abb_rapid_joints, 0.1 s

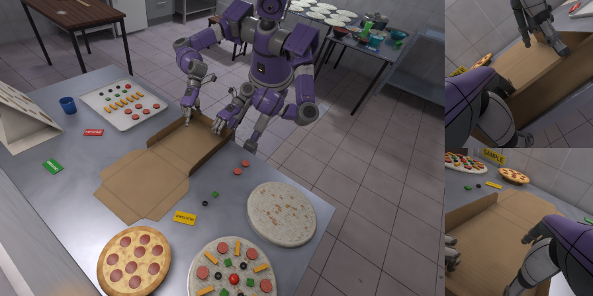R joints 90 32 -67 102 42 -65 59, 580 -8 68, 3 26 -97, 98 20 9, 70, tips 15 -11 122, 15 104 124, 6 44 74, -10 40 66. L joints 71 41 -66 125 7 -82 70, 507 90 19, 26 -1 -97, -96 3 -26, 47, tips 15 -16 124, 21 -79 125, 3 -78 125, -13 -78 122. Torso joints 407. Base. Camera 1192 542 759, -59 -36 -72, -62 77 12
T_ROB_R: MoveAbsJ [90.2,31.8,-67.1,101.8,41.9,-65.4,59.2], vmax, fine, tool0;
T_ROB_R: g_MoveTo 69.8;
T_ROB_R: Set_thumb [15.4,-11.1,121.6];
T_ROB_R: Set_index [15.5,103.9,124.3];
T_ROB_R: Set_middle [6.0,43.6,74.2];
T_ROB_R: Set_ring [-10.0,40.2,66.3];
T_ROB_L: MoveAbsJ [71.0,40.9,-65.9,125.0,7.3,-82.3,69.9], vmax, fine, tool0;
T_ROB_L: g_MoveTo 47.2;
T_ROB_L: Set_thumb [14.8,-16.3,124.1];
T_ROB_L: Set_index [21.5,-79.2,125.4];
T_ROB_L: Set_middle [3.5,-77.9,125.0];
T_ROB_L: Set_ring [-12.9,-77.8,121.8];
Set_torso [406.9];
Set_base [0.0,0.0,0.0];

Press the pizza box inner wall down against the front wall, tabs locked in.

T_ROB_R: MoveAbsJ [88.6,32.2,-67.7,102.5,38.9,-64.1,60.4], vmax, fine, tool0;
T_ROB_R: g_MoveTo 74.6;
T_ROB_R: Set_thumb [11.4,-16.1,119.6];
T_ROB_R: Set_index [15.5,105.7,124.1];
T_ROB_R: Set_middle [5.8,43.6,74.1];
T_ROB_R: Set_ring [-9.9,40.3,66.2];
T_ROB_L: MoveAbsJ [71.1,40.9,-65.9,125.0,7.4,-82.3,69.8], vmax, fine, tool0;
T_ROB_L: g_MoveTo 51.6;
T_ROB_L: Set_thumb [14.9,-13.9,123.7];
T_ROB_L: Set_index [21.4,-80.3,125.3];
T_ROB_L: Set_middle [3.5,-80.7,124.9];
T_ROB_L: Set_ring [-12.9,-81.1,122.0];
Set_base [0.0,0.1,0.0];
